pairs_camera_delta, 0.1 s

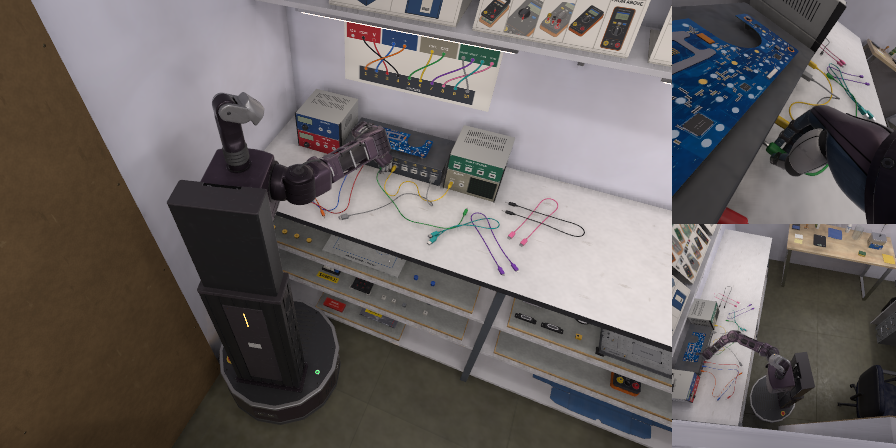R 188 -231 1877, -1 46 89, 89 41 -20, 7, tips 14 29 104, 18 50 105, 3 48 106, -11 43 103, -23 44 92. Base. Camera 2125, -3 -65 -76

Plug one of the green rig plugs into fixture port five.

position x=+2 y=-3 z=+2 rotation rx=+0.1 ry=+0.1 rz=+0.0 grip=-7 thumb thumb_x=+2 thumb_y=+24 thumb_z=-10 index index_x=-1 index_y=-14 index_z=-6 middle middle_x=+1 middle_y=-9 middle_z=-4 ring ring_x=+0 ring_y=-1 ring_z=+0 little little_x=+0 little_y=+1 little_z=+0 | base forward=+0 left=+0 turn_left=+0.0
